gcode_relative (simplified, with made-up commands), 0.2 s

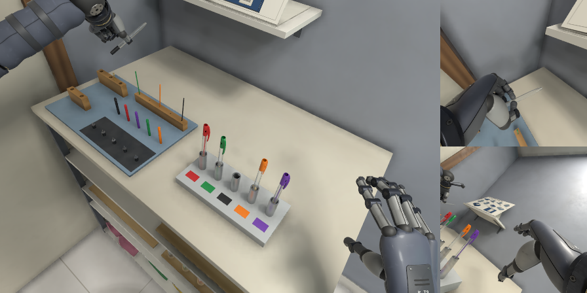R 541 -253 180, 67 60 -43, 32 29 90, 96, tips 15 -12 123, 21 106 124, 4 106 125, -13 107 122, -28 104 102. L 655 462 189, 50 -13 -86, -21 -98 2, 0, tips 17 -36 106, 19 -54 109, 7 -44 64, -10 -42 57, -22 -42 52. Base. Camera 214 -182 553, 58 38 -72, 61 -79 8

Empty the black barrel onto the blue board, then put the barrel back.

T2 G91 G1 X0.8 Y-12.0 Z1.2 A1.9 B7.8 C0.1 S0.2
